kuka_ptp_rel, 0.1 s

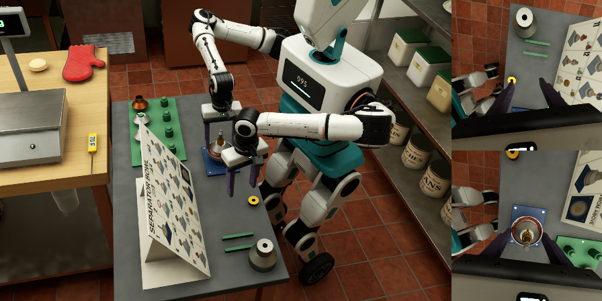R joints 110 27 -104 107 106 -80 7, 407 -81 971, 0 0 -100, 94 -35 0, 84. L joints 127 29 -124 93 -59 77 -42, 482 161 1021, 0 0 -100, 100 -5 0, 68. Torso joints 357. Base. Camera 967 785 1953, -40 -59 -70, -85 53 4

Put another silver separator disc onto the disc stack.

R: PTP_REL {A1 1.95, A2 -0.06, A3 0.61, A4 -0.87, A5 2.17, A6 -1.30, A7 -0.84}
